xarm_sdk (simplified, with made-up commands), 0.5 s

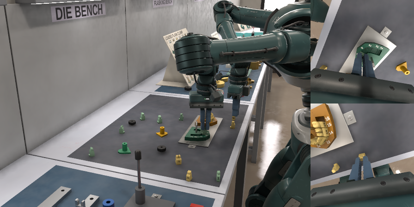R 241 -68 894, 0 0 -100, -12 -99 0, 7. L 318 136 907, -1 0 -100, 94 33 0, 5. Base. Camera 100 1180 1355, 34 -88 -33, -93 -36 -1
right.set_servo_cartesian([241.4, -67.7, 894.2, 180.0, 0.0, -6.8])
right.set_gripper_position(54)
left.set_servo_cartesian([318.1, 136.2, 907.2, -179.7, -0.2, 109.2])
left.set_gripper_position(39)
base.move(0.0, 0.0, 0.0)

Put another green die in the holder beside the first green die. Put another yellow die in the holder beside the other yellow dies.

right.set_servo_cartesian([251.6, -64.7, 939.0, 180.0, -0.1, 7.6])
right.set_gripper_position(2)
left.set_servo_cartesian([318.1, 136.2, 908.1, -179.7, -0.2, 109.2])
left.set_gripper_position(155)
base.move(0.0, -0.1, 0.0)
